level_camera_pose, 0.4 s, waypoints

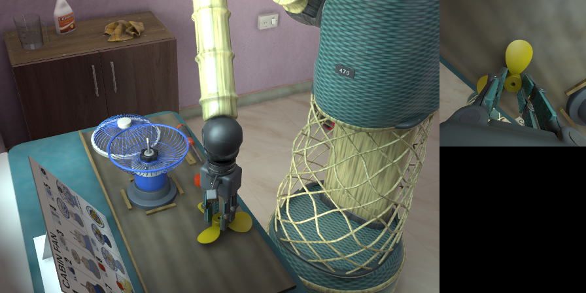R 14 815 833, 0 100 1, -85 -1 53, 32. Camera 864, 1 59 81, 100 -2 0
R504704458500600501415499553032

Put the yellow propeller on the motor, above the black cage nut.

R503703458500600500415499553001
